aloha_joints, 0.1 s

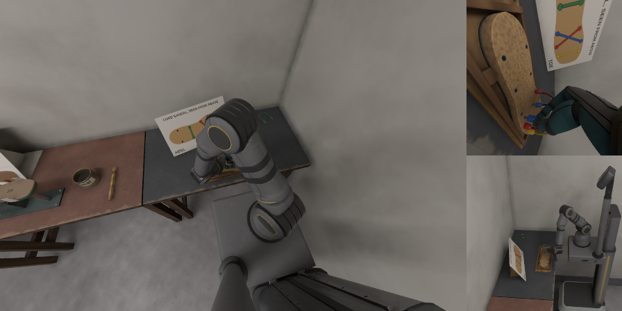R joints -29 35 16 132 102 -66 -73, 341 59 70, -13 -69 -71, 98 -19 0, 0, tips 14 31 105, 14 45 106, 5 37 57. Torso joints 565. Base. Camera 5 143 741, 49 -12 -86, -24 -97 0
[-0.503, 0.605, 0.275, 2.306, 1.777, -1.160, -1.276, 0.00, 0.014, 0.031, 0.105, 0.014, 0.045, 0.106, 0.005, 0.037, 0.057, 0.565, 0.000, 0.000, 0.000]

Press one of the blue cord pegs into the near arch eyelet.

[-0.522, 0.622, 0.271, 2.302, 1.767, -1.180, -1.240, 0.00, 0.013, 0.038, 0.102, 0.015, 0.037, 0.103, 0.005, 0.037, 0.056, 0.564, 0.000, 0.000, 0.000]
